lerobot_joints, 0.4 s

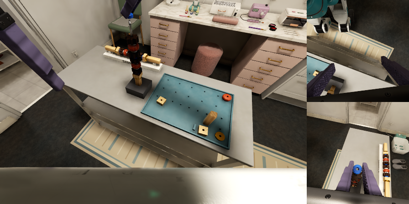R joints 111 14 -88 64 -62 65 -18, 585 81 1125, 23 63 -74, 94 -35 0, 23. L joints 144 63 -105 121 128 -106 66, 300 270 1084, 0 0 -100, -11 99 0, 128. Torso joints 299. Camera 142 0 1257, 57 0 -82, 0 -100 0
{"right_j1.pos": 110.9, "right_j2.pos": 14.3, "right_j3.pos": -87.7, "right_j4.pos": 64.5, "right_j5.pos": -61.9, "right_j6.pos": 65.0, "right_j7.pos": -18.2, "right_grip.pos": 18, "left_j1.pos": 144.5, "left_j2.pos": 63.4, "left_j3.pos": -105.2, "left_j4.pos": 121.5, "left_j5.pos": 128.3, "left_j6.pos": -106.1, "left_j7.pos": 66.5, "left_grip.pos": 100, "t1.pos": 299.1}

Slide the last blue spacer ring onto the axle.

{"right_j1.pos": 110.3, "right_j2.pos": 14.4, "right_j3.pos": -87.9, "right_j4.pos": 64.9, "right_j5.pos": -62.3, "right_j6.pos": 64.3, "right_j7.pos": -18.2, "right_grip.pos": 0, "left_j1.pos": 144.5, "left_j2.pos": 63.4, "left_j3.pos": -105.2, "left_j4.pos": 121.5, "left_j5.pos": 128.3, "left_j6.pos": -106.1, "left_j7.pos": 66.5, "left_grip.pos": 100, "t1.pos": 299.1}
